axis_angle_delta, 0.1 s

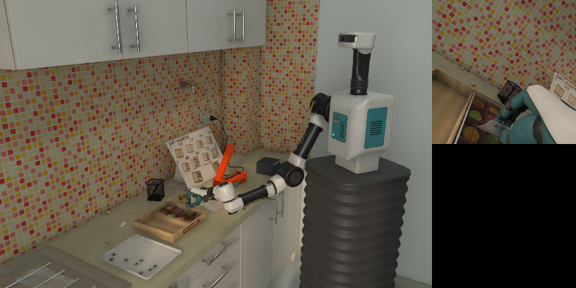R 586 -366 87, 34 -41 -85, 40 -75 53, 0, tips 15 40 124, 24 51 125, 6 53 124, -10 42 58, -22 42 52. Base. Camera 1025 1153 860, -34 -89 -29, -93 36 -2

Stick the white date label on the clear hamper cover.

position: -0.4 0.4 -0.7; rotation: 0.81 0.58 0.00 5.1; thumb: 0.1 0.5 -0.2; index: -0.1 -0.3 -0.1; middle: 0.0 -0.2 -0.1; ring: 0.0 -0.1 0.0; little: 0.0 0.0 0.0
base: 0.0 0.0 0.0
